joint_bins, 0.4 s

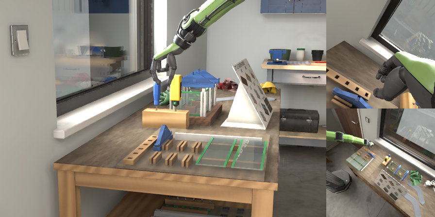R joints -58 74 29 29 122, 78 -827 242, 0 0 -100, 56 -83 0, 22, tips 15 29 124, 24 65 125, 7 65 125, -10 40 66. Torso joints 901. Base. Camera 1117 355 451, -65 -74 -19, -75 66 0

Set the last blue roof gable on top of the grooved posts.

129 128 129 127 127 57 128 128 128 128 128 128 128 128 128 128 128 128 96 128 128 128
